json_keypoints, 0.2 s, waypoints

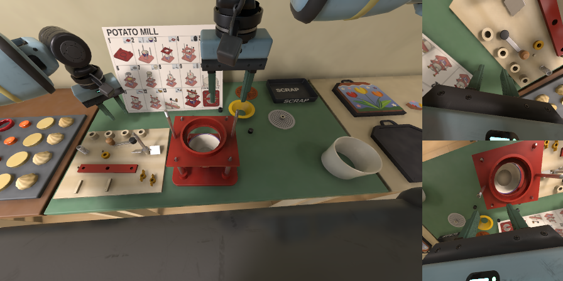R 456 -61 239, 0 -1 -100, 4 100 -1, 60. L 567 297 95, 0 -1 -100, -58 81 -1, 36. Base. Head -4 56. Camera 194 -5 452, 55 -4 -83, -7 -100 0
{"right": {"points": [455.6, -60.6, 359.4, 454.1, -101.2, 239.6, 457.2, -21.5, 239.1]}, "left": {"points": [566.8, 298.5, 214.9, 550.3, 320.1, 94.7, 582.9, 274.2, 95.1]}, "base": [0.0, 0.0, 0.000], "head": [-0.066, 0.984]}

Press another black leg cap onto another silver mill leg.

{"right": {"points": [475.3, -96.0, 324.4, 474.6, -133.1, 204.6, 476.1, -60.3, 204.1]}, "left": {"points": [566.8, 298.4, 215.0, 550.3, 320.0, 94.7, 583.0, 274.1, 95.2]}, "head": [-0.065, 0.982]}
